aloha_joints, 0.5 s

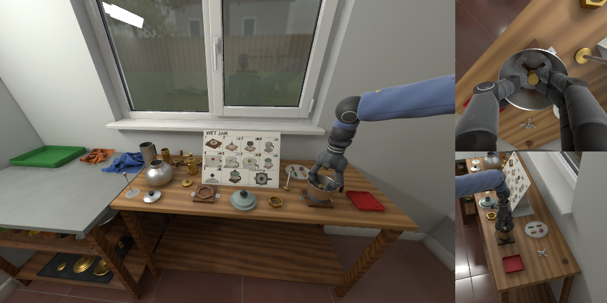R joints -23 122 14 118 -65 20 102, 596 -545 94, 0 0 -100, 86 52 -1, 15, tips 0 -19 176, 15 19 178, -15 19 177. Torso joints 525. Base. Camera 143 -23 577, 86 -15 -49, -17 -98 0
[-0.404, 2.138, 0.240, 2.055, -1.133, 0.347, 1.772, 0.10, 0.000, -0.019, 0.176, 0.015, 0.019, 0.178, -0.015, 0.019, 0.177, 0.525, 0.000, 0.000, 0.000]

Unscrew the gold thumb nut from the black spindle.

[-0.389, 2.199, 0.167, 2.051, -1.045, 0.370, 0.820, 0.00, 0.000, -0.007, 0.170, 0.015, 0.009, 0.174, -0.015, 0.009, 0.174, 0.525, 0.000, 0.000, 0.000]
